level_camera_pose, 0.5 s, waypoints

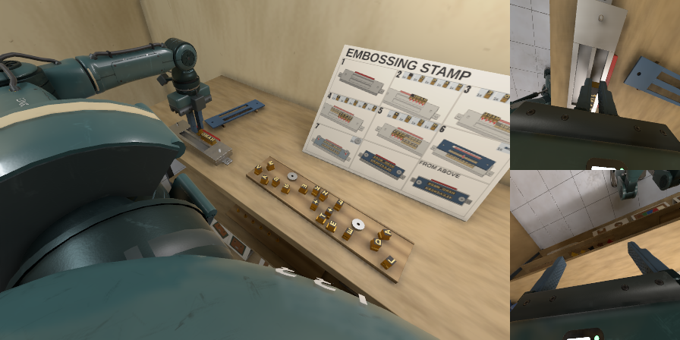R 438 184 -236, 0 100 0, -65 0 76, 110. L -180 387 547, 0 100 1, 64 0 77, 13. Base. Head 49 47. Camera 442, 0 73 68, 100 0 0
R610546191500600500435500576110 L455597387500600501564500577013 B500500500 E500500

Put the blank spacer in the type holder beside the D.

L455600387500600501564500577000
